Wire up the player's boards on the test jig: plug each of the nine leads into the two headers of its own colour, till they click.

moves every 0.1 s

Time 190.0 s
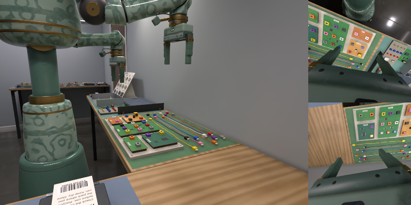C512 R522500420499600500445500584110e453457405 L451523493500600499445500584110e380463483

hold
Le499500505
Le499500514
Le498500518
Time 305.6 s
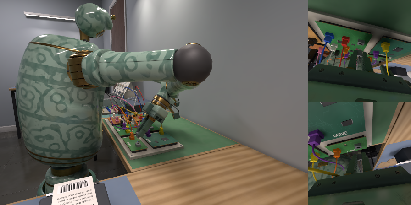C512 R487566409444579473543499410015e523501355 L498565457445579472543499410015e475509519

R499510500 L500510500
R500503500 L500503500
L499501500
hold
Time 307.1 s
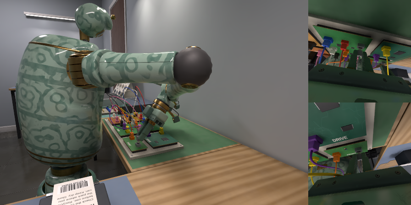C512 R487570409445579473543499410015e524503355 L498569457445579473543499410015e475511518

R499505500 L500505500
R499507500 L500507500
R500508501 L500508500
R501508501 L501508500500500500500
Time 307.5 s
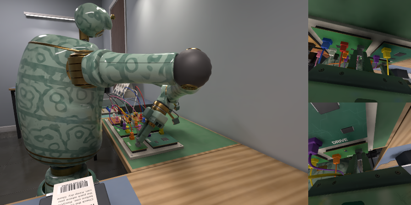C512 R487571409444578472543499410015e524504356 L498570457444578472543499410015e475512518

R501507500 L500508500
R500508498 L498509501
R500509498 L498509501
R500509499 L499510500
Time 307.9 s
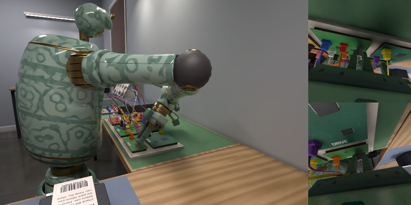C512 R487572409444578473543500410015e524504356 L498571457444578472543498410015e475513518

R500509500
R500507500 L500507500
R500506500 L500506500
hold
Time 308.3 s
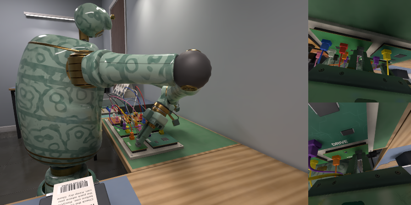C512 R487572409444578472543499410015e524504356 L498571457444578472543499410015e475513517

R500506500501500499500
hold
hold
R500506500501500499510 L500506500500500499510
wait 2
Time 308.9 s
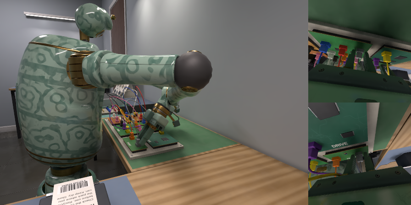C512 R487574409444578473544500410025e524505356 L498573457444578472543499410025e475514517

R498500500500500499500
R500497500e500495501 L500496500
R503494501e500494501 L503493501
R506487503e500491501 L507484503
